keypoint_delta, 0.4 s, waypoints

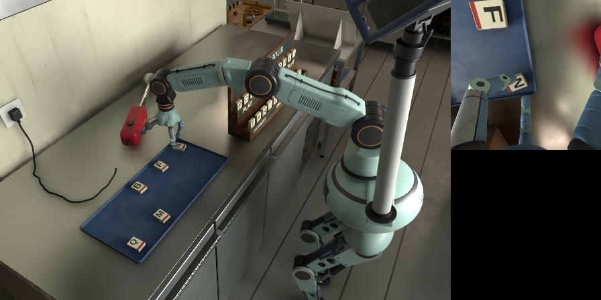R -221 923 1111, 1 100 0, -31 1 95, 100, tips 0 -27 146, 98 57 126, -30 17 147. Base. Camera 971, -1 66 75, 100 1 0

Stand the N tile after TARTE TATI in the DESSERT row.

R502528500501501501498500500t500499500i500500500m500500500
